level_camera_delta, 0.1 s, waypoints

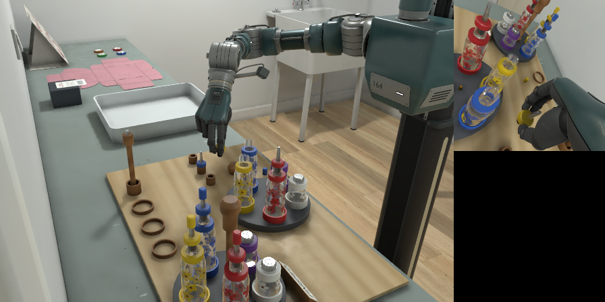R -15 469 919, 0 100 0, -25 0 -97, 20, tips 15 31 124, 24 66 125, 6 66 125, -9 41 58, -21 40 53. Base. Camera 621, 0 47 88, 100 0 0

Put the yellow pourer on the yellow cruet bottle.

R520473467500500500486t502518494i499491498m500491497r500500499l500500499 B500500500
